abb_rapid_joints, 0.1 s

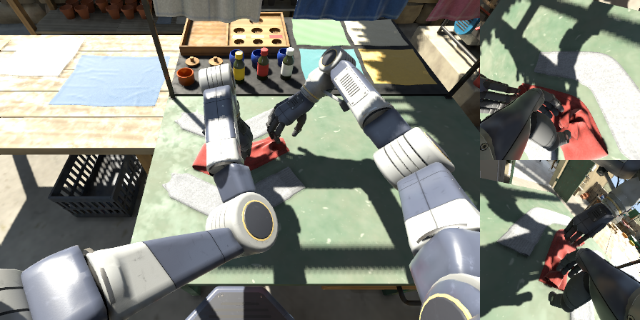R joints 16 70 -57 30 88 -96 -102, 584 -142 847, 0 0 -100, -37 93 0, 44, tips 15 17 124, 21 76 126, 4 76 125, -13 77 121, -28 79 109. L joints -50 63 64 66 -43 -102 -106, 513 37 847, 9 42 -90, 18 88 43, 38, tips 15 -20 124, 21 -73 125, 4 -74 125, -12 -74 122, -28 -76 109. Torso joints 551. Base. Head 0 55. Camera 107 -1 1401, 57 0 -82, 0 -100 0
T_ROB_R: MoveAbsJ [15.9,69.8,-57.0,29.7,88.3,-95.6,-102.3], vmax, fine, tool0;
T_ROB_R: g_MoveTo 43.9;
T_ROB_R: Set_thumb [14.9,17.1,124.2];
T_ROB_R: Set_index [21.4,76.0,125.7];
T_ROB_R: Set_middle [4.3,75.9,125.5];
T_ROB_R: Set_ring [-12.6,76.5,121.2];
T_ROB_R: Set_little [-28.0,79.0,109.1];
T_ROB_L: MoveAbsJ [-49.8,62.7,64.5,65.6,-43.2,-102.2,-106.4], vmax, fine, tool0;
T_ROB_L: g_MoveTo 38.3;
T_ROB_L: Set_thumb [14.9,-20.2,124.3];
T_ROB_L: Set_index [21.0,-73.3,125.5];
T_ROB_L: Set_middle [4.0,-73.5,125.3];
T_ROB_L: Set_ring [-12.4,-74.0,121.7];
T_ROB_L: Set_little [-27.6,-76.3,109.0];
Set_torso [550.6];
Set_base [0.0,0.0,0.0];
Set_head [0.0,54.9];

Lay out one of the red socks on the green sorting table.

T_ROB_R: MoveAbsJ [15.9,69.9,-57.0,29.7,88.3,-95.6,-102.3], vmax, fine, tool0;
T_ROB_R: g_MoveTo 43.6;
T_ROB_R: Set_thumb [15.0,17.7,125.0];
T_ROB_R: Set_index [21.3,76.1,125.7];
T_ROB_R: Set_middle [4.4,76.0,125.5];
T_ROB_R: Set_little [-28.0,79.2,109.1];
T_ROB_L: MoveAbsJ [-50.3,63.9,63.2,66.9,-43.8,-104.6,-106.0], vmax, fine, tool0;
T_ROB_L: g_MoveTo 41.9;
T_ROB_L: Set_thumb [15.0,-18.0,124.3];
T_ROB_L: Set_index [21.0,-75.1,125.4];
T_ROB_L: Set_middle [4.0,-75.3,125.3];
T_ROB_L: Set_ring [-12.4,-75.7,121.6];
T_ROB_L: Set_little [-27.5,-77.9,108.9];
Set_base [-0.1,0.0,0.0];
